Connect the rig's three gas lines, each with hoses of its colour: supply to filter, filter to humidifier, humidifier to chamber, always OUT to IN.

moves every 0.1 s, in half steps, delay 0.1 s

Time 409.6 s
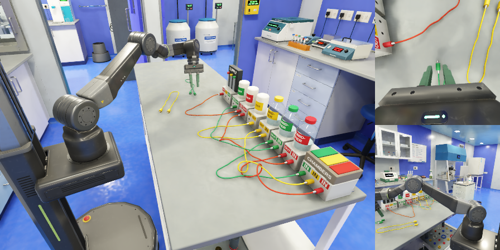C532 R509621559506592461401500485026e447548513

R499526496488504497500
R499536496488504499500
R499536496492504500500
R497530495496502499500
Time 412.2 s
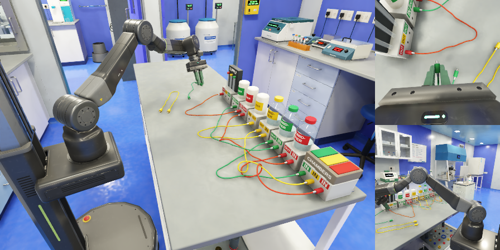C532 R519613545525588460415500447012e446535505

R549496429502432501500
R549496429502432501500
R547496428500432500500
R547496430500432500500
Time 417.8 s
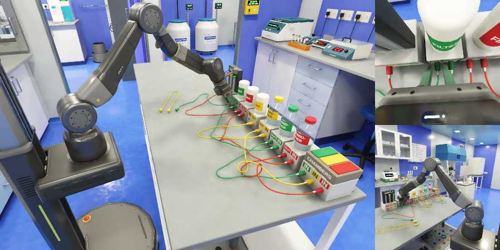C532 R555624511545588513526501403027e461518474

R443450490498536499500
R432466491498554499500
R427484492500568500500
R427494492500574500500
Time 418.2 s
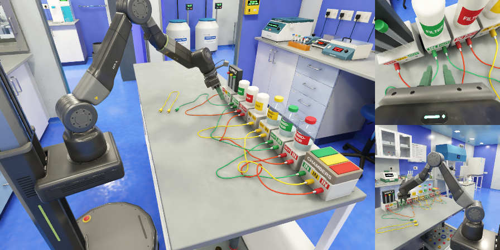C532 R542615509547588497495500400027e451510473

R426498492500574500500
R425500494500574500500
R423500493500574500500
R422500495500572500500
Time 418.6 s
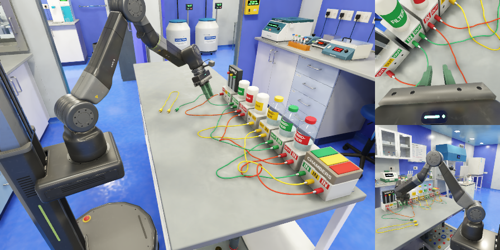C532 R526615508539588473443500418027e445509479

R422498495502572501500
R420500496502574501500
R420500496499574502500
R419500498499574502500
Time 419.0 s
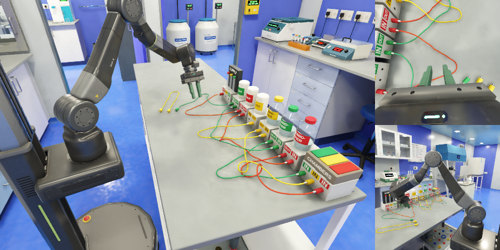C532 R509615507519588457408501460027e441510483

R419500498500572500500
R423502501502570501500
R429504501502564501500
R444512501500552500500
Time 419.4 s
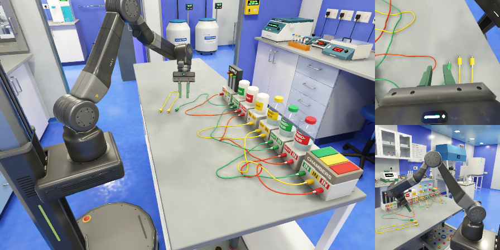C532 R492616508495588453401501513027e439510485

R456520500499540502500
R475522501501524502500
R490516499502510501500
R497510497
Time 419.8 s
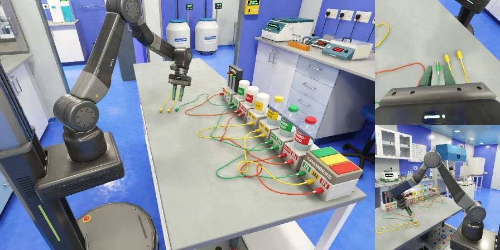C532 R484620508483588456407500537027e439511486

R499504498
hold
R501500498
hold
hold
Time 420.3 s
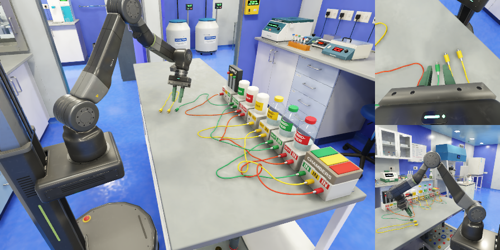C532 R484621508482588456407500537027e440512486

R501512498
R501528498
R501536496500498500500
R501536496
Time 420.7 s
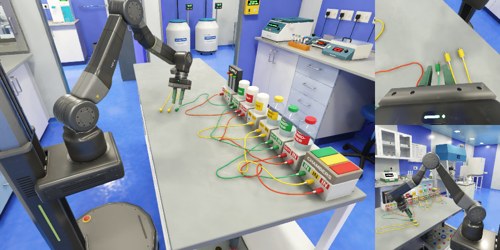C532 R484625508483588456407500537027e441513487

R501530498
R501524498
R499514498
R499506498
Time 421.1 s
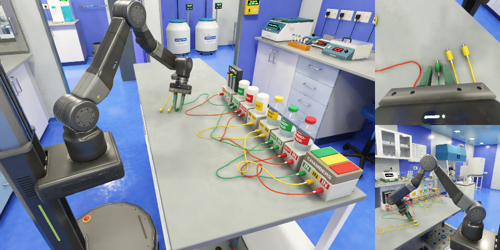C532 R485632508483588456407500537027e443516490

hold
R499500498500500500473
R499500498
hold
hold
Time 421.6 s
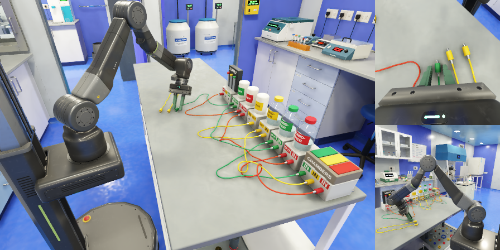C532 R485632508483588456407500537027e443517491

hold
hold
hold
hold
R499474498
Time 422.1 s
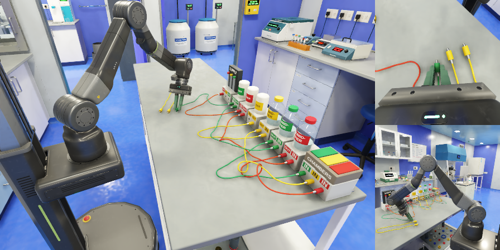C532 R485632508483588456407500537013e443517491

R501448498500498500500
R509424498500490500500
R522416502500476500500
R544436506500454500500
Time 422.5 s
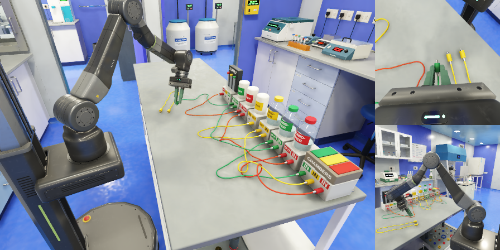C532 R486620508485588455405500531013e440513487

R562464507500434500500
R570484509500424500500
R570494511501422498500
R569498513501422498500
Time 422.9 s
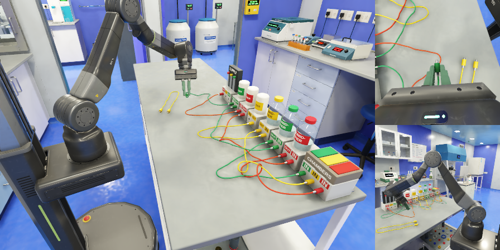C532 R500613511508588454402499482013e438510485

R571498514500422500500
R571498514500422500500
R568498515502422499500
R565496518502422499500
